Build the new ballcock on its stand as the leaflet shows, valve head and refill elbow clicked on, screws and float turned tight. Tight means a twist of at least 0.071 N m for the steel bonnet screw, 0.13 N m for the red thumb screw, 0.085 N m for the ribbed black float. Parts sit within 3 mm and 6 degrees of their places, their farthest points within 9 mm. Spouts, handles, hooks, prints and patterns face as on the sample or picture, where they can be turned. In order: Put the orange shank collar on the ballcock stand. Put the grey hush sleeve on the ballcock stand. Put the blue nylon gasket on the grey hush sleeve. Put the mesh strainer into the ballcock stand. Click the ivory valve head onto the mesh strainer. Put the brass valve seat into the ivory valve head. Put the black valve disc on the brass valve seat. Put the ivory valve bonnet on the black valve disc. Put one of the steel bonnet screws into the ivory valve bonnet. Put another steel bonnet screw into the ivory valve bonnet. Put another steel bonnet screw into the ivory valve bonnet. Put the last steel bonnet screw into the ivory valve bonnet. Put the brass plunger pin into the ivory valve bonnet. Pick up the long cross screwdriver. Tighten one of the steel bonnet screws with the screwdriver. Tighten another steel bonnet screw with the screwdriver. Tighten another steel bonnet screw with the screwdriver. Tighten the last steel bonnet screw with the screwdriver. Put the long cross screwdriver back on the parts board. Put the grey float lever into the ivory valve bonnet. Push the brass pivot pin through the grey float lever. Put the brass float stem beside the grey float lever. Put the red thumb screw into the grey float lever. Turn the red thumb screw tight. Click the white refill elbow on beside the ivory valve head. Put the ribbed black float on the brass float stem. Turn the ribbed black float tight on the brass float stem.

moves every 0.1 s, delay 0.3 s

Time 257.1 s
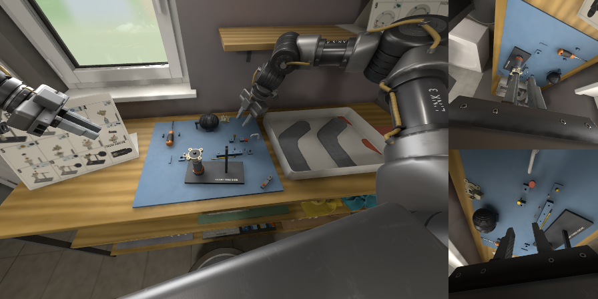C549 R520604383466594509556528422035e596525343 L417568327554583516472500596018e358517256 E484550

R491526524511487490500
R490523526510487490500
R489520528509487489500
R488515529509487488500
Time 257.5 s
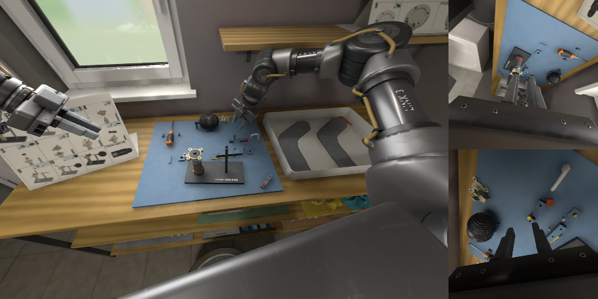C549 R517616392477596518573529439035e584528347 L417568327554583516472500596018e358517256 E484550

R487511531509487488500
R486506533509487488500
R486502534508487488500
R486498533508487487500e454516497
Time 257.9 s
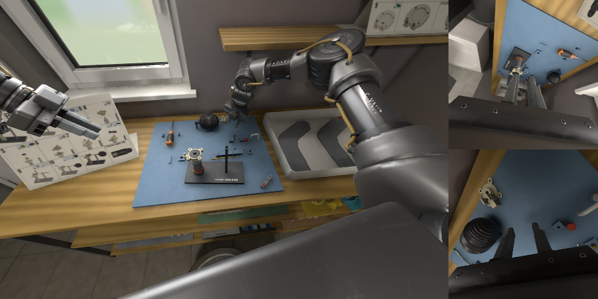C549 R512624404488595527588523458035e568532350 L417568327554583516472500596018e357517255 E484550

R486495533507487487500e455523495
R488495529506489488500e453525492
R490495524505491490500e458522491
R494496513
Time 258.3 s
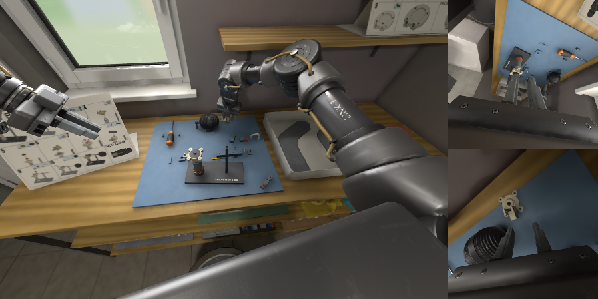C549 R506624418498593537597510478035e549537350 L417569327554583516472500596018e358517256 E484550

R498497505
hold
hold
hold
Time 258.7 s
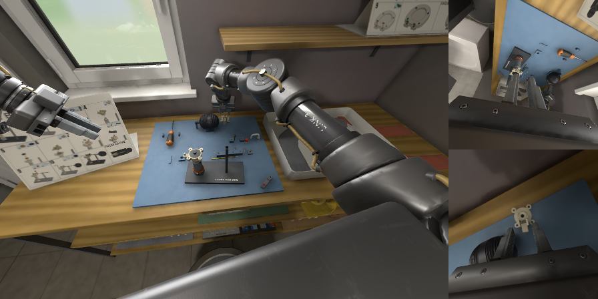C549 R503623426505591542599500488035e533545346 L417569327554583516472500596018e358517256 E484550

hold
hold
hold
hold
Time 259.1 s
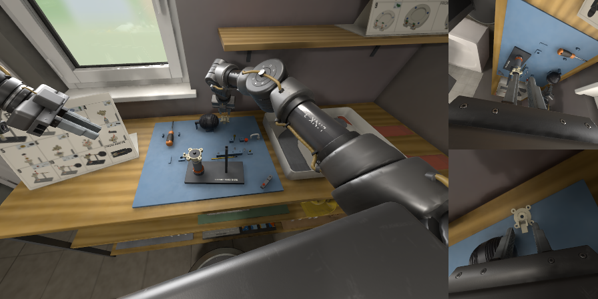C549 R503623426505591542599500488035e532545346 L417568327554583516472500596018e358517256 E484550

R501506506
R501511512
R500515512
R500514509501499499500
R500513504
